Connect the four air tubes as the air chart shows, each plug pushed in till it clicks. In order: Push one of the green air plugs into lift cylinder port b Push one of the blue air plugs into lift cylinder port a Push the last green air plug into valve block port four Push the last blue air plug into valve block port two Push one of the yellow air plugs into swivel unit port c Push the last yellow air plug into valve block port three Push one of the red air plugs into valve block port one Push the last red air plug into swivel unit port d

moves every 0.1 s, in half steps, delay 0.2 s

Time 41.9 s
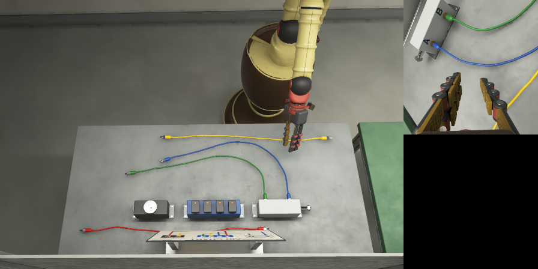C565 R585853399496583444450547573035e591732521

B491456500
B490452500
B489449500
B489445500
B488443500
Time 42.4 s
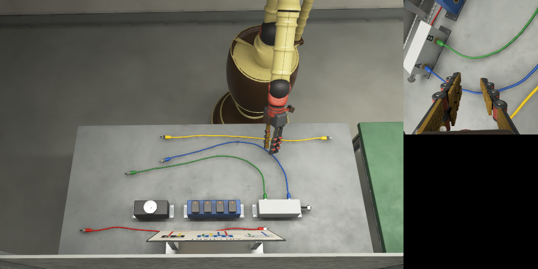C565 R565853396496583444450547573035e573732518

B488440500
B487438500
B487436500
B487435500
B487435500
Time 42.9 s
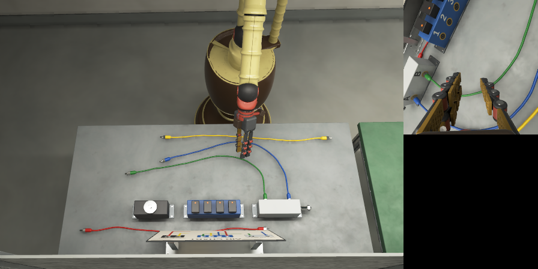C565 R534853392496583444450547573035e542732514

B487435500
B487434500
B486435500
B487436500
R500496503 B487438500
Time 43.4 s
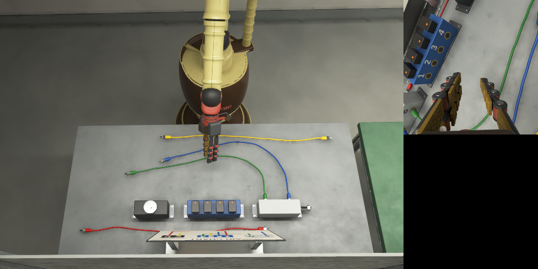C565 R495853387496583444450547573035e499732508

B488439500
B488442500
B489445500
B489448500
B490451500
